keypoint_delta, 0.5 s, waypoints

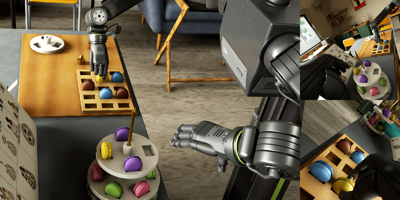R -59 760 1212, 5 100 8, 22 7 -97, 12, tips 13 21 105, 13 55 106, 5 37 62, -8 34 55, -18 32 50. L 174 506 575, -4 93 36, 78 25 -57, 81, tips 13 10 103, 18 -89 104, 3 -90 105, -11 -90 102, -24 -88 86. Base. Camera 804, 8 57 82, 99 -14 0

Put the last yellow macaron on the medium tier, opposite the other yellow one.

R523460486475501475473499501t501509498i501491498m500500498r500500498l500500498 L500500500 B500500500
